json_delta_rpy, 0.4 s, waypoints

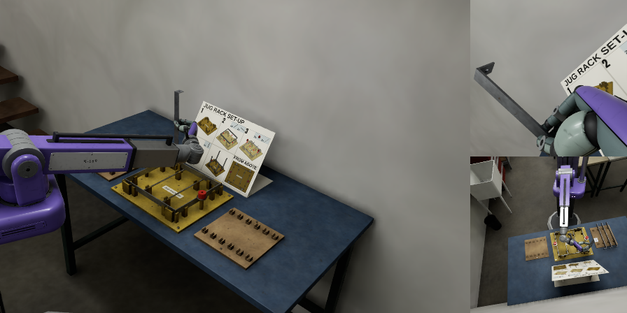R 694 315 242, -37 93 0, 93 36 11, 0, tips 15 40 122, 21 54 121, 3 53 123, -13 52 119, -27 54 107. Base. Camera -5 -1280 1105, 46 73 -50, 87 -49 9

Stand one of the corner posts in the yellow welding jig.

{"arm": {"position": {"x": 0.9, "y": 1.8, "z": -5.5}, "rotation": {"roll": 0.4, "pitch": 0.0, "yaw": 0.5}, "thumb": {"thumb_x": 1.0, "thumb_y": 13.8, "thumb_z": -5.7}, "index": {"index_x": -0.3, "index_y": -6.3, "index_z": -1.8}, "middle": {"middle_x": 0.5, "middle_y": -4.1, "middle_z": -2.0}, "ring": {"ring_x": 0.1, "ring_y": -0.3, "ring_z": -0.1}, "little": {"little_x": 0.0, "little_y": -1.0, "little_z": 0.0}}, "base": {"forward": -0.1, "left": 0.0, "turn_left": 0.0}}
